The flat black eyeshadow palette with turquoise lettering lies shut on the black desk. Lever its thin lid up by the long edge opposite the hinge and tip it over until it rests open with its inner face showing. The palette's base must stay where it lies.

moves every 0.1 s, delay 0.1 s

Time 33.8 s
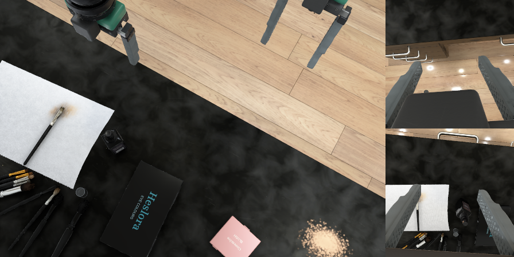C575 R462666334500600500586500449080e472561376 L539665331475588459414500551080e583586404

hold
B500500503
B501499512
B501498526
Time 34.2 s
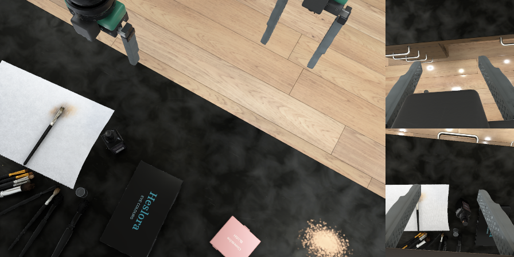C575 R463665334500600500586500449080e472561376 L540665331475588459414500551080e583586404

B502497539
B503496551
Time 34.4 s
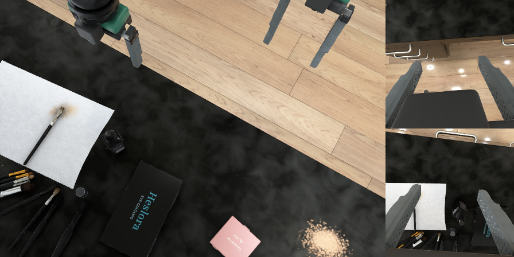C575 R464665332500600500588500452080e473561375 L541665331477588458412500548080e583586406

B504495561
B504495570
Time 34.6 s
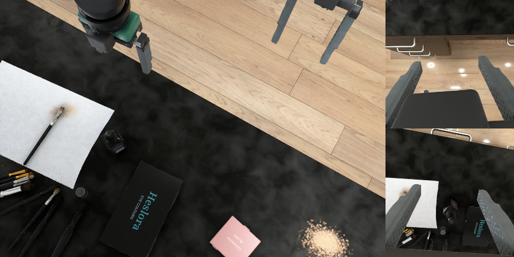C575 R469666328500600500591500458080e474561371 L546665333480588457409500542080e582586410

B505495576
B505494580
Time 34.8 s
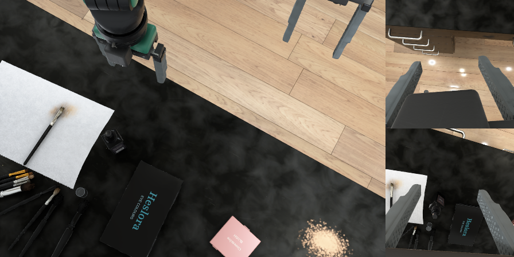C575 R476665322500600500594500467080e477561366 L552665334484588455406500533080e580586415

B505494582
B505494582
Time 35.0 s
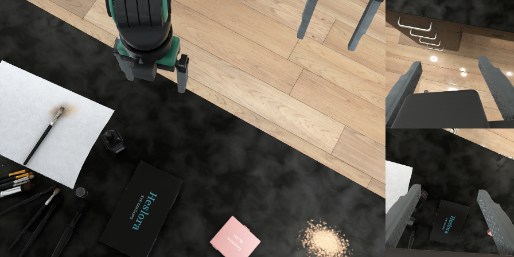C575 R484665317500600500597500478080e480561360 L558665337489588453403500523080e578586420

B505494580
B504494575
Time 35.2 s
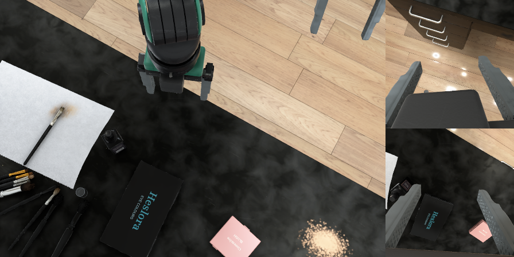C575 R491665313500600500599500486080e485561355 L563665340493588453401500514080e575586426

B504495568
B503496559
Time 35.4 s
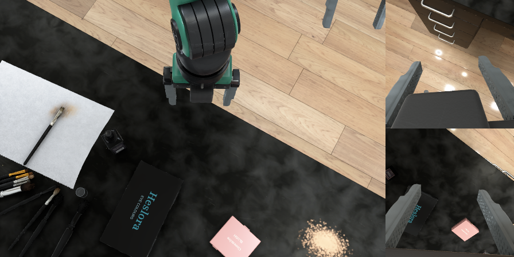C575 R503665309500600500600500500080e489561350 L571665345500588452400500500080e571586431

B503497548
B502497536
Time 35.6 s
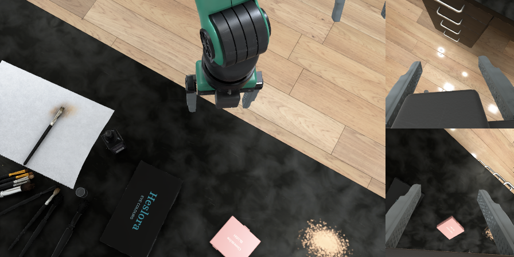C575 R511665307500600500600500509080e494561347 L575665349504588452400500492080e568586434

B501498523
hold
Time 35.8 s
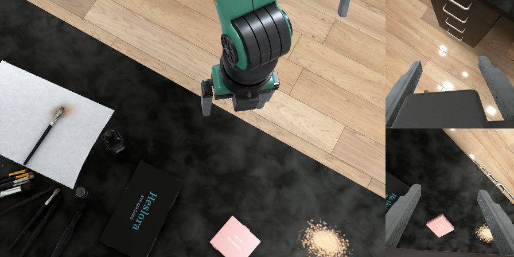C575 R516665306500600500599500514080e496561345 L577665352507588452401500486080e565586436

hold
hold
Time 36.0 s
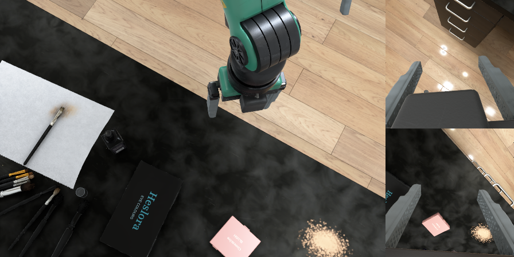C575 R517665306500600500599500516080e497561344 L578665353507588453401500484080e565586437

hold
hold
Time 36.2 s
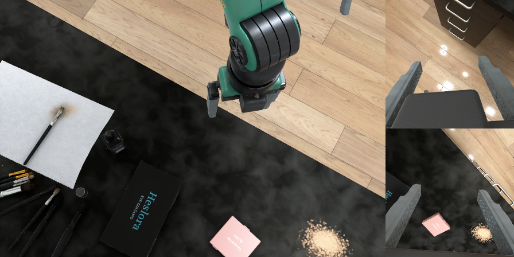C575 R517666306500600500599500516080e497561344 L578665353507588453401500484080e565586437

R497502493495496502500 L495496493498504500460
R494504485490493505500e498513512 L489493486497508500460
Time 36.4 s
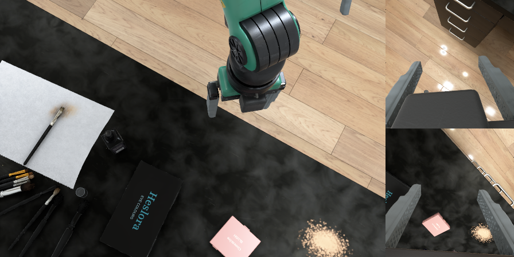C575 R517666306500600500599500516080e497561344 L578665353507588453401500484080e565586437

R491504474483488508500e494527524 L481487476494514499460
R489502467478486509500 L475484471493517499460
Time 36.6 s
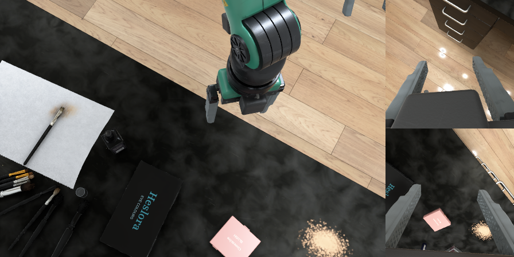C575 R516666303497600493598504521080e497561345 L576663350505587450401500490056e565586437

R487497462473483510500 L469480465491521499460
R485491459469483510500 L466477463489523498465
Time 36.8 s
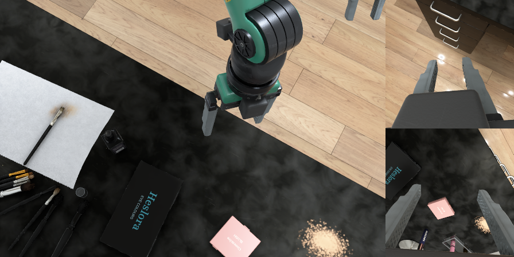C575 R514667297493598480595513528080e496568350 L571660345500584446400500500027e566586435

R483484461468483509500 L464476462488523498500
R482479463467484507500 L463475463488523497500
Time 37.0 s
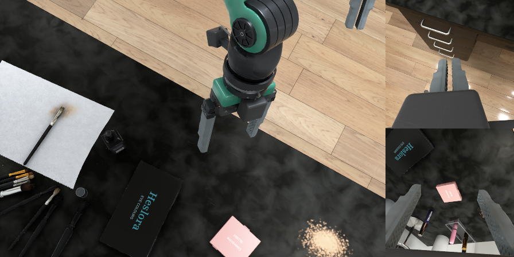C575 R511665290490592462591524535080e493573356 L566656338493581441401502514000e568587433

R481474467467483505500 L462475462488522497500
R481471471467483504500 L463475463488522496500
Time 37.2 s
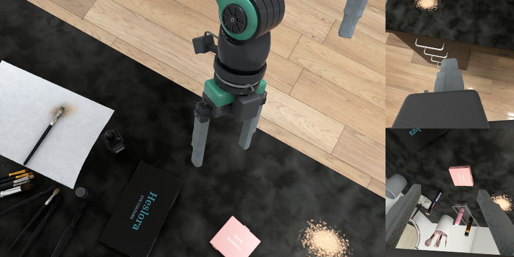C575 R509662285490585448587532537080e489579363 L561653334488578438403505524000e569588430

R481468477469482502500 L463475463487521495500
R481466481470482501500 L464475463487520495500
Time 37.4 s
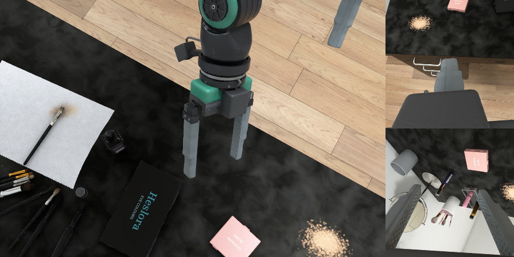C575 R505656279496570429581544539080e485583369 L553648325480572434408510539000e569588426

R481464487472481500500 L464474463487519494500
R482462491473480501500 L465474464487519494500
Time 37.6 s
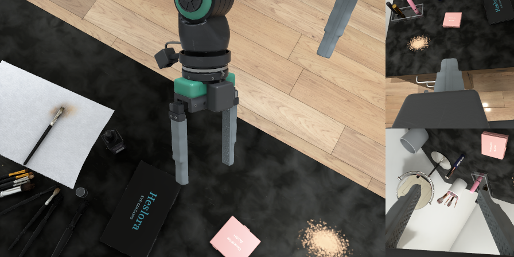C575 R502651276504557418576551539080e480586375 L546644319474568431414517549000e569589422

R484460495475479501500 L465473464487518494500
R484458498476478502500 L465473464487517494500
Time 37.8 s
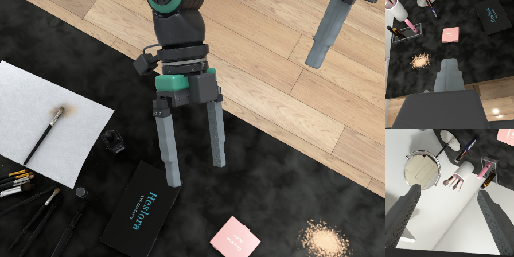C575 R499644274514544411571558540080e476587380 L540639313469564429421524556000e569589417

R484457499478477503500 L465473464486516494500
R484456501480477506500 L465473465486516493500
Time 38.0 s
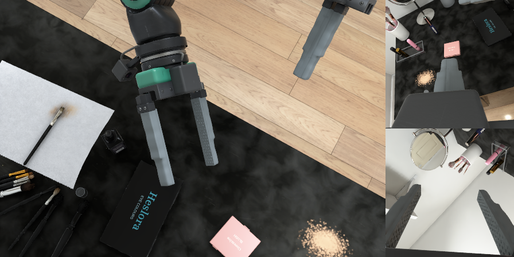C575 R496637274525531408566564540080e473588383 L534634306464559428428531562000e568590412

R484457500481476508500 L465472466487515493500
R483458500483476511500 L465471466487515493500
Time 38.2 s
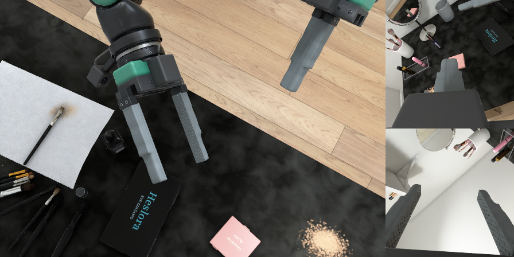C575 R494630274537522410557571541080e470588384 L528630300460555427436540565000e567589406

R481460499485476514500 L465472467487514493500
R480462500487475517500 L465473467487514493500
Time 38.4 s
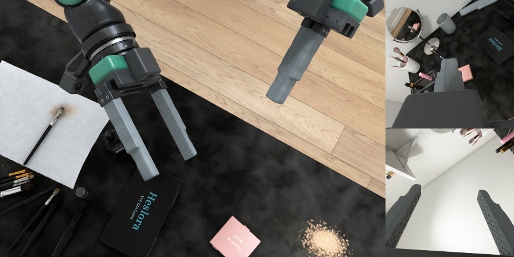C575 R490623274549516414546579541080e468588383 L522625294455551426443547567000e565588400

R480465501489474520500 L466473468488513492500
R479467502491474523500 L466472468488513492500
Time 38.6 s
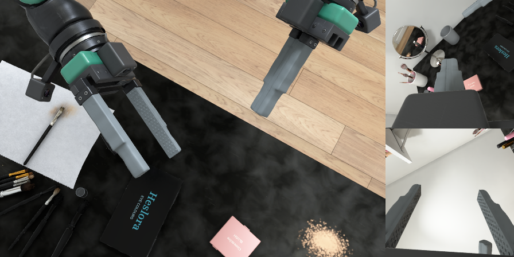C575 R487616274559515421532586540080e465587379 L516620289451547427451555568000e563587394

R479469503493473526500 L466472469488512492500
R479471505496473528500 L467473469488511491500
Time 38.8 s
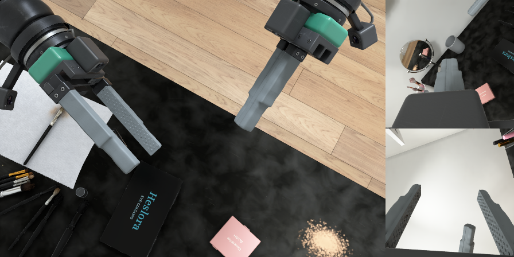C575 R483611274568520430513591539080e462586374 L510615283448545427459562567000e561585388

R478471506499473530500 L467473469488511491500
R478471508501474531500 L468473470488510490500
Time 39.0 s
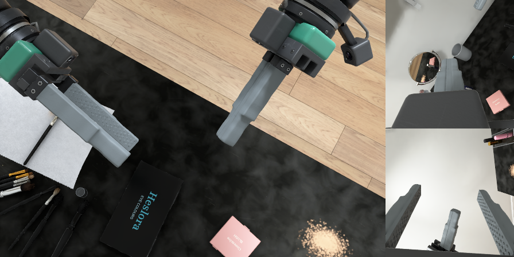C575 R479606275574531441491593537080e457583369 L504611278446542427467569565000e559582382

R478472508502477530500 L471474472489510491500
R479474508503481527500 L474475476490508492500
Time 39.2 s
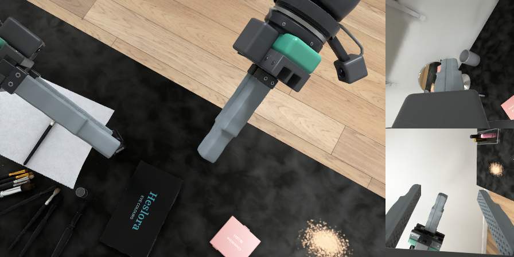C575 R475601277575545452468588534080e453579362 L499606272443540428475575561000e556579376

R483478507504486522500 L480480481493506493500
R487482505503490516500 L484485487495505495500
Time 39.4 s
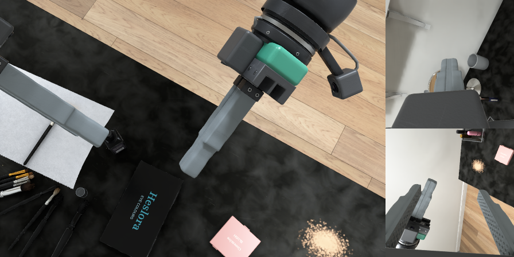C575 R471596278571558461451581531080e451575356 L494602268442539429482580558000e553575370

R493489503502494509500 L491491492497503497500
R497495502501497504500
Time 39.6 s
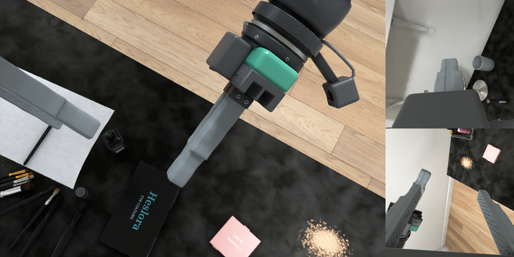C575 R469593279567565466442576530080e449571352 L492599266441538429486582556000e551572367

hold
hold
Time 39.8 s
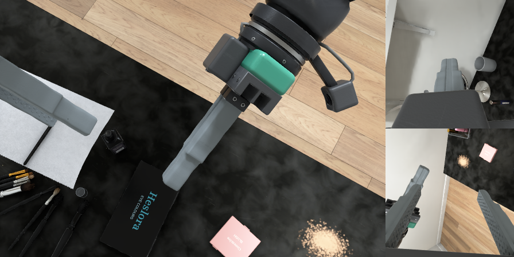C575 R469593279567567467440574529080e449570351 L491599266441538429487582555000e550570366

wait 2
R500501499 L500502500
R500504499e500504499 L500505500e500505501
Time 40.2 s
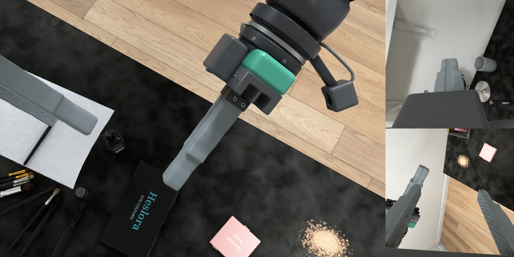C575 R469593279567567467440574529080e449570351 L491599266441538429487582555000e550570366

R500508500e500508499 L500509500e500509501
R500513500e500513499 L500513500e500515501
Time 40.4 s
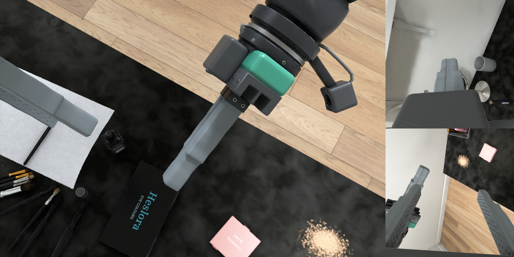C575 R469593279567567467440574529080e449570351 L491600266441538429487582555000e550571366

R500517500e500517500 L500516500e500518500
R500521500e500521499 L500520500e500521500
